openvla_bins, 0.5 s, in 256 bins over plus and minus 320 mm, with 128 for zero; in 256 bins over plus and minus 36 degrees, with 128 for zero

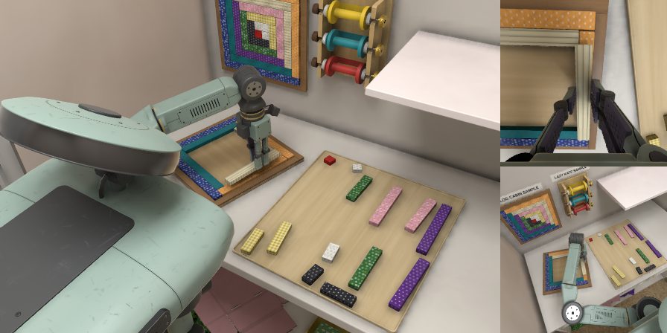R 21 -23 1412, 9 76 65, 63 46 -63, 24. Base. Camera 939, -6 -77 -63

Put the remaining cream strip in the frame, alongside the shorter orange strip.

123 126 134 127 130 129 29 128 128 128
